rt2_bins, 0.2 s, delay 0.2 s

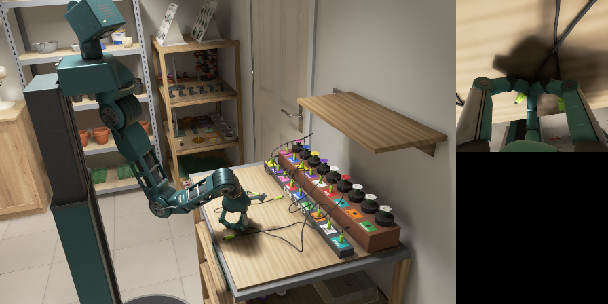R 403 -171 11, 1 -1 -100, -69 -73 0, 3, tips 0 -15 135, 3 2 135, -9 5 134. Base. Camera 115 -1185 808, 23 87 -43, 96 -28 -5

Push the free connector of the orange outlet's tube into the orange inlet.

0 141 122 148 112 102 134 255 128 128 128 128 128 128 128 128 128 128 128 128
